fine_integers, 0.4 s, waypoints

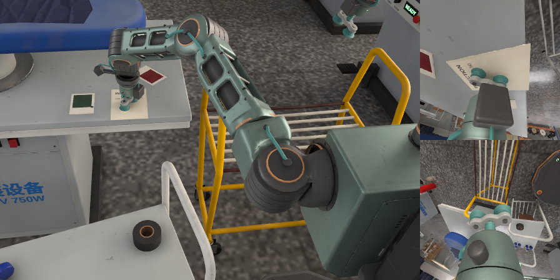R 524 -60 1065, 30 14 -94, -89 -32 -33, 40. L 644 509 744, 16 3 -99, -82 56 -12, 0. Camera -371 479 1551, 71 -17 -69, -16 -98 7
52441,-6027,106474,-23302,16177,-2395,4000,64395,50942,74371,-14020,26318,-765,0

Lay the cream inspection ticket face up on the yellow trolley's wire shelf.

52484,-5977,106454,-23309,16179,-2394,4000,66119,39273,83782,-13507,25925,-786,0
